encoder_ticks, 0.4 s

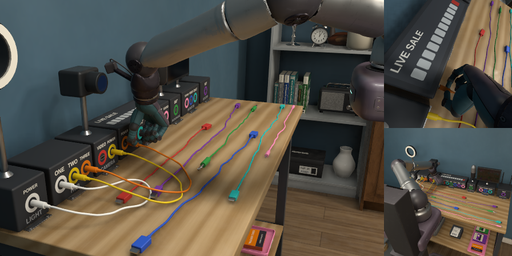R joints -52 81 -61 69 52 59 100, 640 178 832, 22 34 -91, -12 -92 -37, 0, tips 17 34 107, 20 54 109, 7 45 63, -10 44 55, -22 42 50. Torso joints 727. Base. Camera 184 998 1196, 33 -89 -32, -94 -35 0
1460,2970,1352,2827,2643,2722,3185,0,17,34,107,20,54,109,7,45,63,-10,44,55,-22,42,50,727,0,0,2048

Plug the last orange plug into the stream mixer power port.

1471,2975,1352,2807,2640,2729,3191,0,20,47,100,22,39,99,7,45,63,-10,44,55,-22,42,50,727,0,0,2048
